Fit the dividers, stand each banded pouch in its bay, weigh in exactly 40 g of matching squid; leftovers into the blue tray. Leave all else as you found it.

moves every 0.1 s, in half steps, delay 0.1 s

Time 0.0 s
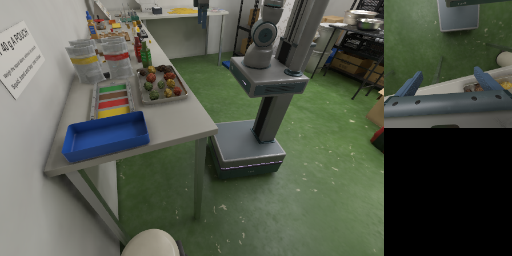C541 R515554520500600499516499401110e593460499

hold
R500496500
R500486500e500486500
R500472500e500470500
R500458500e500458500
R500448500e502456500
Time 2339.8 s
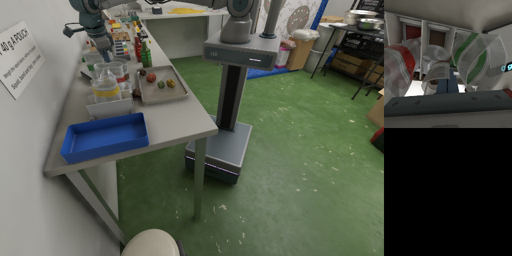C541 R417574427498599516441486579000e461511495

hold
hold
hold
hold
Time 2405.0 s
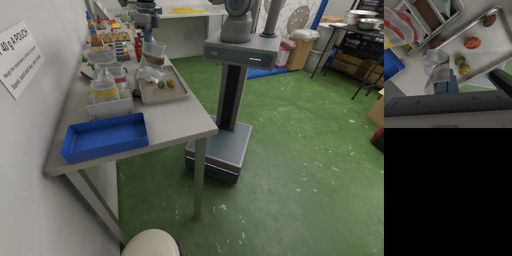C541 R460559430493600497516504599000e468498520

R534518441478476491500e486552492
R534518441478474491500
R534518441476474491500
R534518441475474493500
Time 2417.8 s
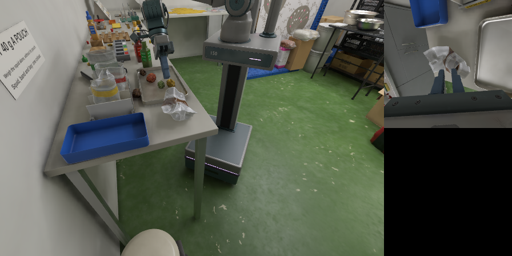C541 R481573402520582446472557577015e466509520

hold
hold
hold
hold
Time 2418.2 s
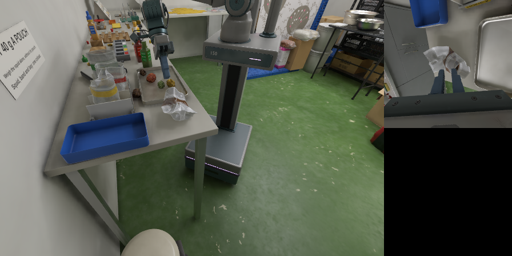C541 R481573402520582446472557577015e466509520

hold
hold
hold
hold
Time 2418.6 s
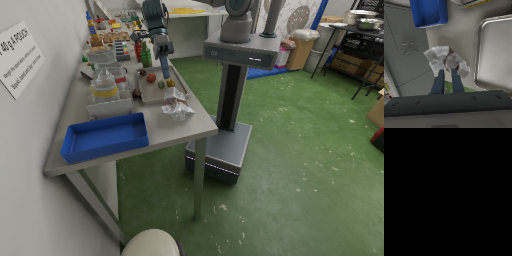C541 R481573402520582446472557577015e466509520

hold
hold
hold
hold
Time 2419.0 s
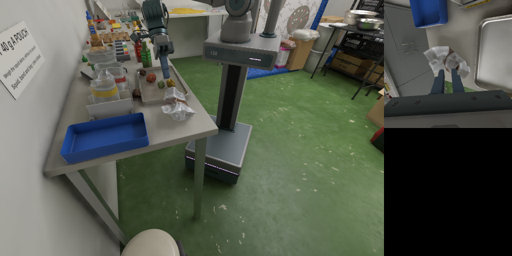C541 R481573402520582446472557577015e466509520

hold
hold
hold
hold
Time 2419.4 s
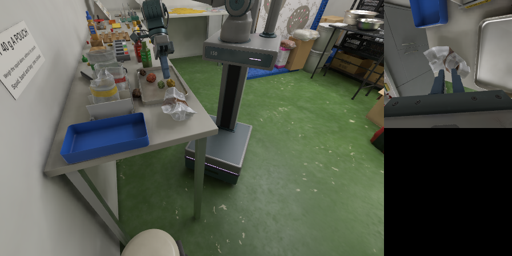C541 R481573402520582446472557577015e466509520

hold
hold
hold
hold
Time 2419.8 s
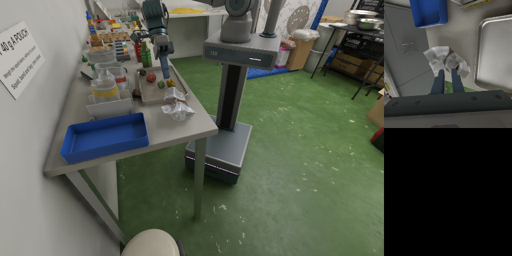C541 R481573402520582446472557577015e466509520

hold
hold
hold
hold
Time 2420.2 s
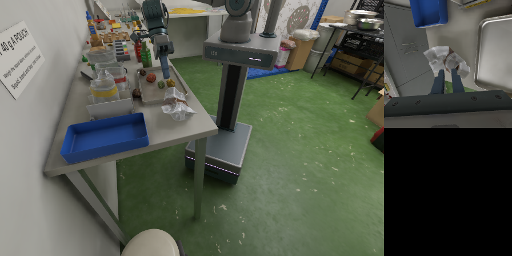C541 R481573402520582446472557577015e466509520

hold
hold
hold
hold
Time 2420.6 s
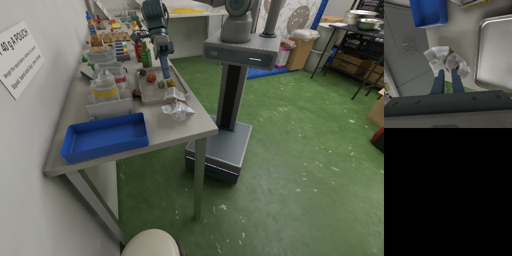C541 R481573402520582446472557577015e466509520

hold
hold
hold
hold
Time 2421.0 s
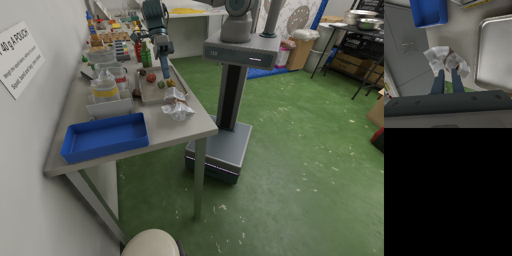C541 R481573402520582446472557577015e466509520

hold
hold
hold
hold
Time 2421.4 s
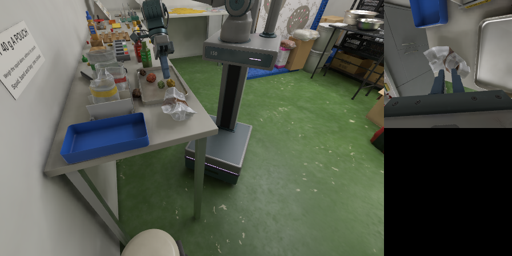C541 R481573402520582446472557577015e466509520

hold
hold
hold
hold
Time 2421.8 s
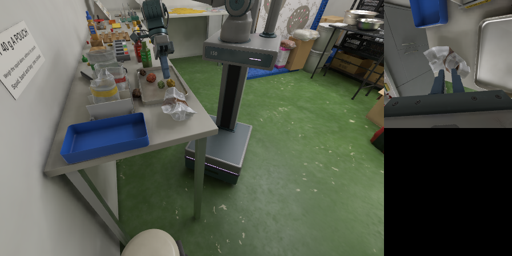C541 R481573402520582446472557577015e466509520

hold
hold
hold
hold
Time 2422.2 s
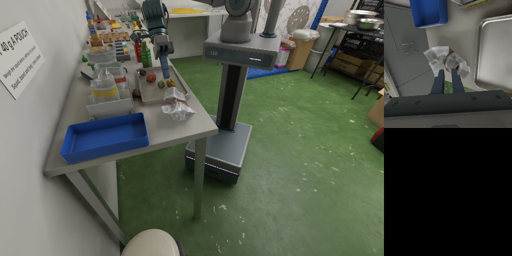C541 R481573402520582446472557577015e466509520

hold
hold
hold
hold
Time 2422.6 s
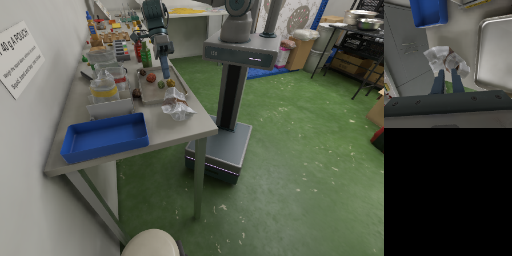C541 R481573402520582446472557577015e466509520

hold
hold
hold
hold
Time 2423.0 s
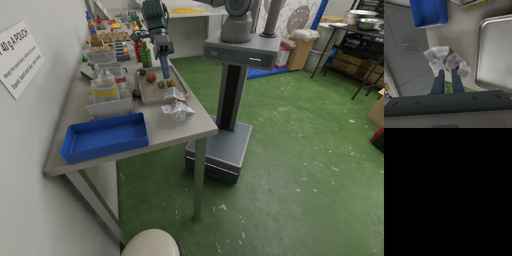C541 R481573402520582446472557577015e466509520

hold
hold
hold
hold
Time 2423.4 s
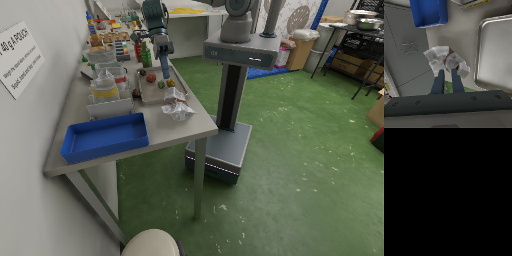C541 R481573402520582446472557577015e466509520

hold
hold
hold
hold
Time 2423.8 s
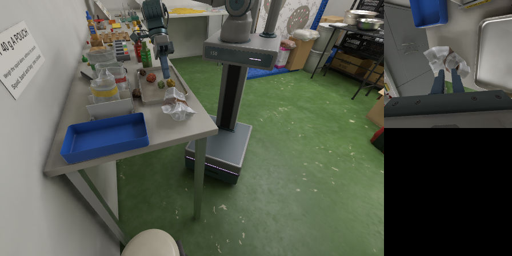C541 R481573402520582446472557577015e466509520

hold
hold
hold
hold
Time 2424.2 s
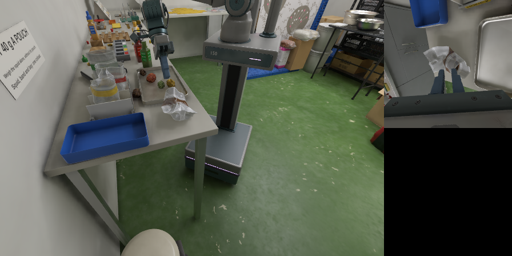C541 R481573402520582446472557577015e466509520

hold
hold
hold
hold
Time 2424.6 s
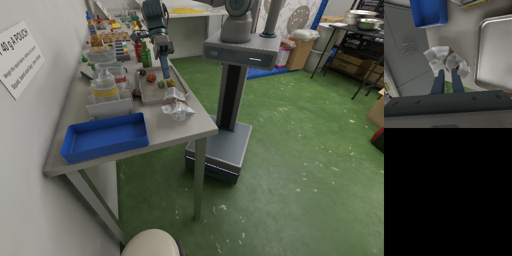C541 R481573402520582446472557577015e466509520

hold
hold
hold
hold
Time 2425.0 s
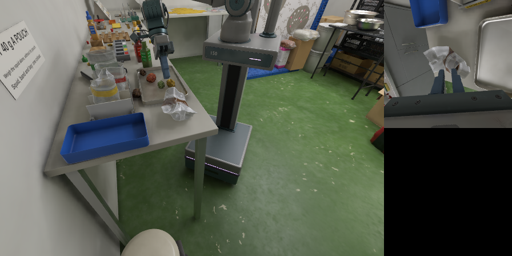C541 R481573402520582446472557577015e466509520

hold
hold
hold
hold
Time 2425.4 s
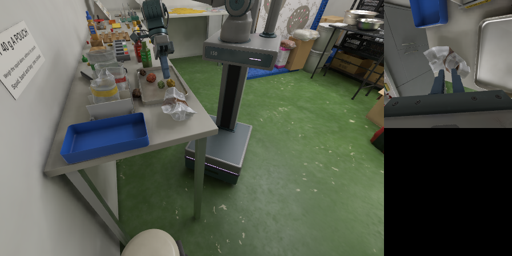C541 R481573402520582446472557577015e466509520

hold
hold
hold
hold
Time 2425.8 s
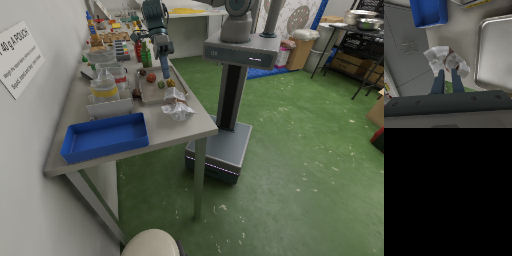C541 R481573402520582446472557577015e466509520

hold
hold
hold
hold
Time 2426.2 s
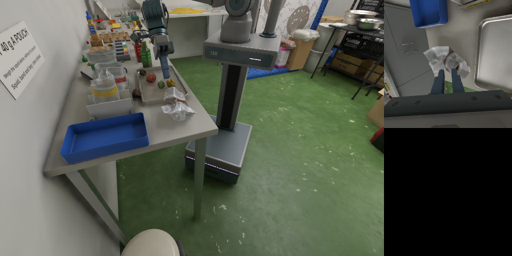C541 R481573402520582446472557577015e466509520

hold
hold
hold
R516514494504504501540e496496486
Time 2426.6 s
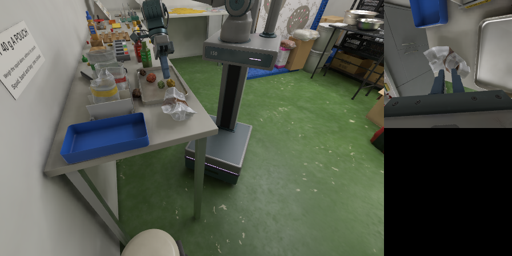C541 R481573402520582446472557577015e466509520

R534528485508510500540e491482466
R549546475512516502540e486476442
R553560468512518502540e482486426
R541572462508512500540e480518425
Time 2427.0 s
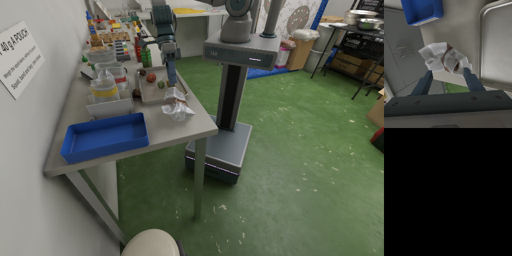C541 R488580398515585450478552582081e464506513

R523576459504504499515e482542434
R511566464
R508550473
R504526487
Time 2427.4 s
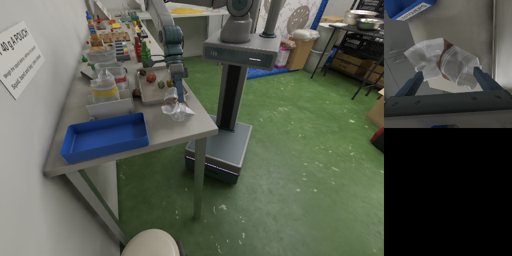C541 R493594391514587452481550584109e461512499

R501508496
hold
R500504500
hold
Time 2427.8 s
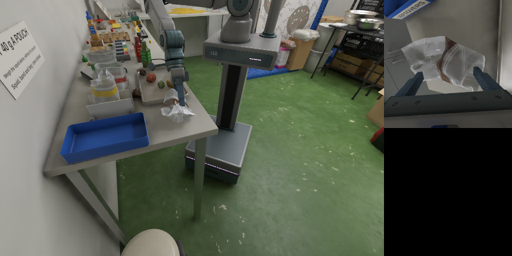C541 R493596390513587452481550585108e461514497

hold
hold
hold
hold
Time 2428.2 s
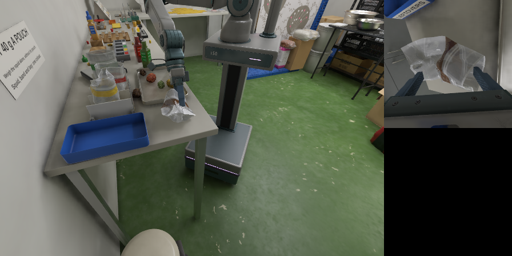C541 R493596390513587452481550585108e461514496

hold
hold
hold
hold
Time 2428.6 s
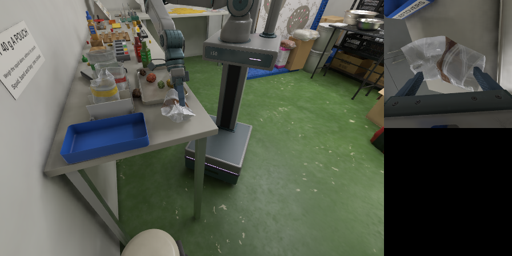C541 R493596390513587452481549585108e460514496

hold
hold
hold
hold
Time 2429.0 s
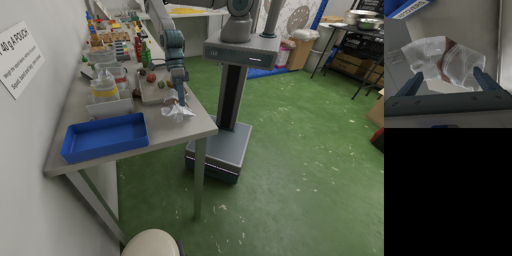C541 R493596390513587452481549585108e461514496

hold
hold
hold
hold
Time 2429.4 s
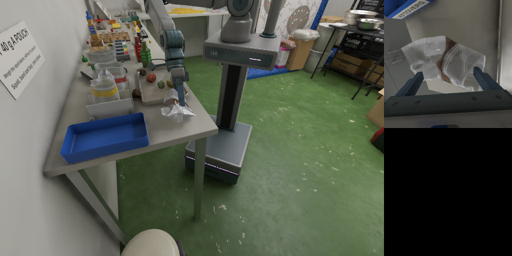C541 R493596390513587452481549585108e461514496

hold
hold
hold
hold
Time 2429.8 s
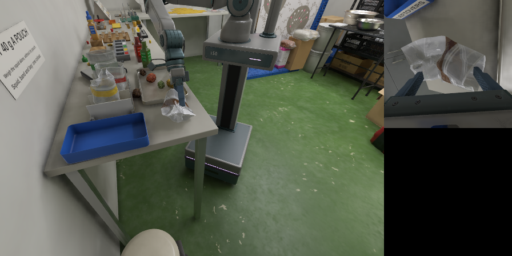C541 R493596390513587452481549585108e461514496

hold
hold
hold
hold
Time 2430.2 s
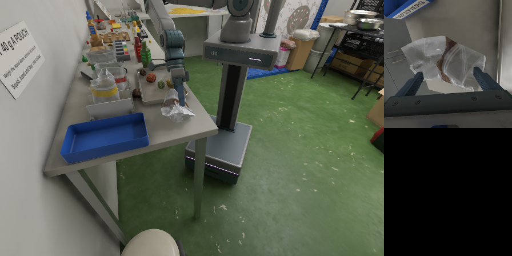C541 R493596390513587452481549585108e461514496

hold
hold
hold
hold
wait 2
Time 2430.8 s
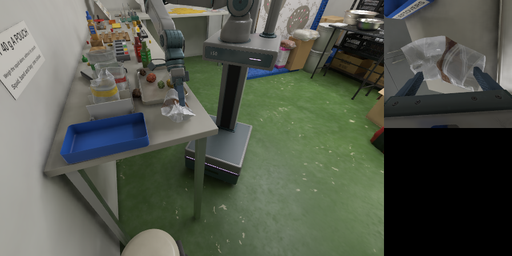C541 R493596390513587452481549585108e461514496

hold
hold
hold
hold
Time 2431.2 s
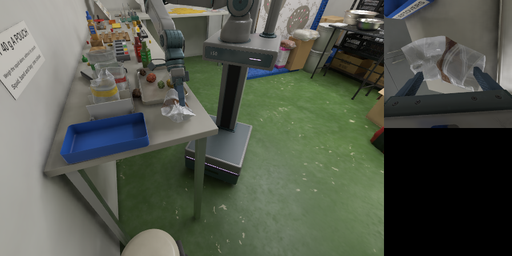C541 R493596390513587452481549585108e461514496

hold
hold
hold
hold
